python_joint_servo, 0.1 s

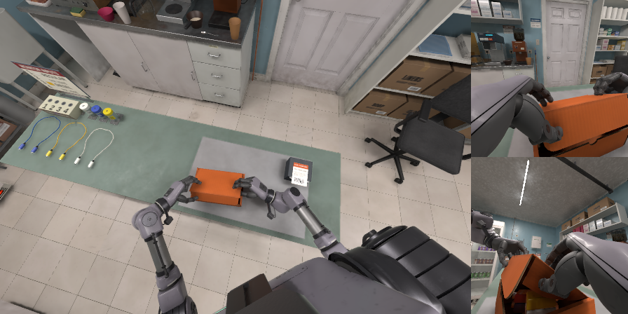R joints -29 10 105 127 -44 -88, 323 -80 142, 44 80 -40, 66 2 76, 21, tips 15 25 125, 22 61 125, 5 61 125, -12 41 60, -27 39 54. L joints -8 4 114 60 -75 -21, 389 89 154, -16 -64 -75, -83 50 -25, 52, tips 16 -16 124, 24 -82 125, 5 -83 125, -11 -40 62, -27 -38 56. Torso joints 662. Base. Camera 211 -23 869, 33 -15 -93, -41 -91 0
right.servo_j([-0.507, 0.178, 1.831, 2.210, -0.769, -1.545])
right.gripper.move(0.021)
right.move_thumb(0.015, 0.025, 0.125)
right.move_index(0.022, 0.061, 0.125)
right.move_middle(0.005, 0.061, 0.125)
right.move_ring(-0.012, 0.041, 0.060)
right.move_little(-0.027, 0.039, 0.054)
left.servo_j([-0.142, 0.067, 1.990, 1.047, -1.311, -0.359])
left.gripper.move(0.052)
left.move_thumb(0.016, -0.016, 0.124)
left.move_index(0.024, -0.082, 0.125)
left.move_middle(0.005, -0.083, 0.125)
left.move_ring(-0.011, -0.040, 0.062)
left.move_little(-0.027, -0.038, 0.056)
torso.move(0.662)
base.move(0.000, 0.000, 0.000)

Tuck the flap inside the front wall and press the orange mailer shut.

right.servo_j([-0.512, 0.190, 1.837, 2.223, -0.765, -1.547])
right.gripper.move(0.022)
right.move_thumb(0.016, 0.024, 0.125)
right.move_middle(0.005, 0.062, 0.125)
right.move_ring(-0.012, 0.041, 0.059)
left.servo_j([-0.163, 0.089, 1.976, 1.128, -1.235, -0.438])
left.gripper.move(0.043)
left.move_thumb(0.015, -0.022, 0.124)
left.move_index(0.024, -0.078, 0.125)
left.move_middle(0.005, -0.079, 0.125)
left.move_ring(-0.011, -0.041, 0.061)
left.move_little(-0.027, -0.039, 0.055)
